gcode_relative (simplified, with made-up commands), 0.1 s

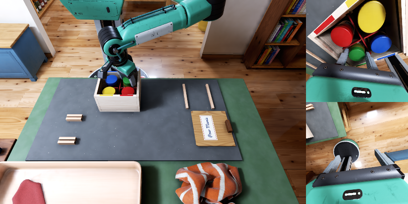R 405 -305 360, 0 0 -100, 0 -100 0, 110. L 518 200 92, -17 14 -98, -64 -77 0, 53. Camera 1045 309 624, -61 0 -79, -2 100 1

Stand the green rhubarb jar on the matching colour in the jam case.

T2 G91 G1 X0.0 Y0.0 Z0.0 A0.0 B0.0 C0.0 S68.8
